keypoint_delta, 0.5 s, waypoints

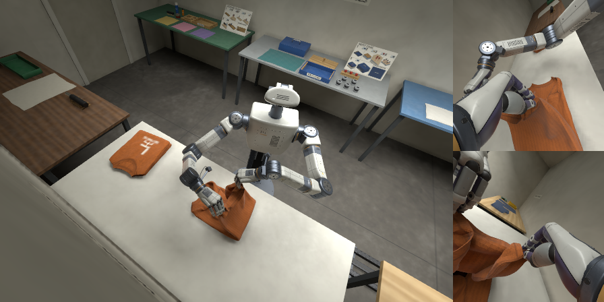R 39 942 399, 43 82 -38, 62 -57 -53, 0, tips 15 39 124, 22 52 126, 2 48 125, -12 47 122, -28 49 109. L 137 947 565, -18 98 3, 97 18 -13, 0, tips 16 -38 125, 21 -53 126, 4 -50 127, -13 -47 121, -28 -49 109. Base. Camera 1183, 5 77 63, 100 -7 0

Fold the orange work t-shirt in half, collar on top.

R460539525510493492509491493t505536480i496475487m503490494r500501500l500500500 L464534523505501498505502498t504457477i497525488m501514492r500500500l500500500 B500500500
